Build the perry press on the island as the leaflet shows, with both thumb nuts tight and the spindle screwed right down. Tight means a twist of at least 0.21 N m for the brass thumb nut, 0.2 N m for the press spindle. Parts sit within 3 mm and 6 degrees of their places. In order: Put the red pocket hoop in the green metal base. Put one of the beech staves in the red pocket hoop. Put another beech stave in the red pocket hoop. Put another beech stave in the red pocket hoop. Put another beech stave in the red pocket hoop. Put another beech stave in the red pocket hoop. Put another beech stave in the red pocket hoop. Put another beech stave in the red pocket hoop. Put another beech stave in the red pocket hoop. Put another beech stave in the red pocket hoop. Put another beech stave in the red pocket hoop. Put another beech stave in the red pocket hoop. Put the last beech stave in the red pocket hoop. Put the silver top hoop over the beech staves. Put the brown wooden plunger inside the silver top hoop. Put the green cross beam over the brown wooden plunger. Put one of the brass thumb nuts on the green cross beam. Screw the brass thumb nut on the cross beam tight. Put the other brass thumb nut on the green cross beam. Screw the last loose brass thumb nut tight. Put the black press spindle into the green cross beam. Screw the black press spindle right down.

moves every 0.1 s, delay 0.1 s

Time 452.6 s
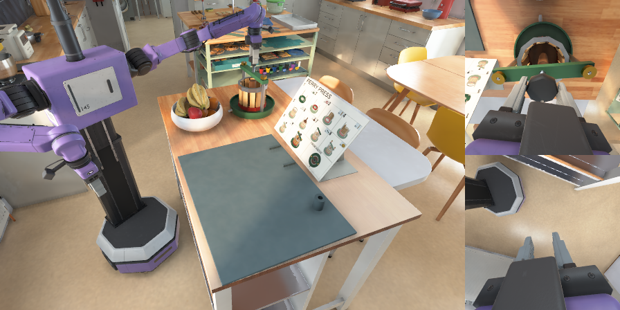C540 R382661400506600506575500434038e297588385 L523621588500600500493500600057e444595592

L500501500500565500500
L500501500500560500500
L500501500500546500500
L500501500500528500500
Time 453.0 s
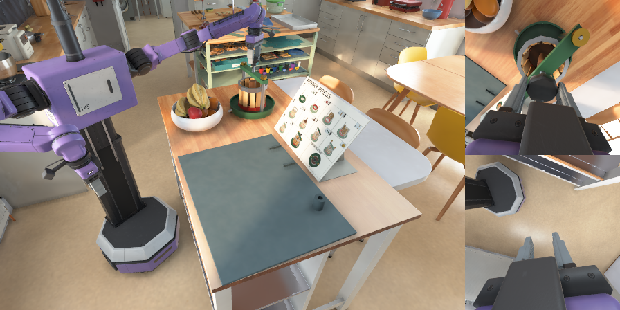C540 R382661400506600506575500434038e297588385 L523622588500600500562500578057e444595592

hold
hold
hold
hold
L500500500500483500514
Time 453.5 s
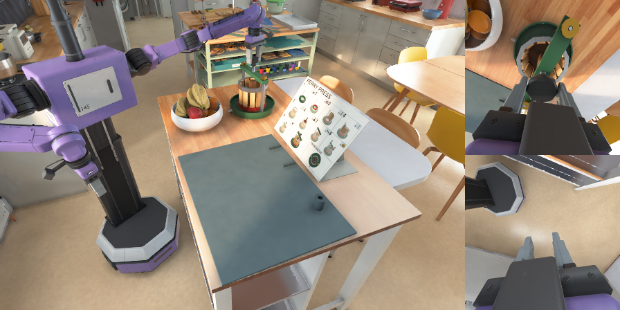C540 R382661400506600506575500434038e297588385 L523622588500600500574500567057e444595592

L500500500500466500511
L500500500500448500500
L500500499501439500500
L500500499501434500500
